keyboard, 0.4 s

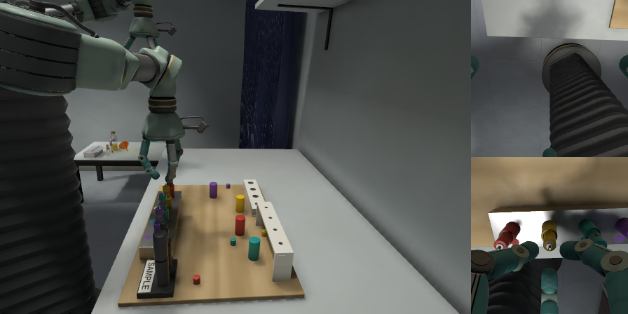R -157 267 626, 0 100 -1, -44 -1 -90, 26, tips 0 -21 147, 18 10 147, -18 11 147. L -301 39 1011, 0 100 0, 61 0 -79, 142, tips 0 82 147, 71 -41 147, -71 -41 147. Base. Camera 400, 1 33 94, 100 -4 0

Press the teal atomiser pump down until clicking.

R> d2 r2 s38
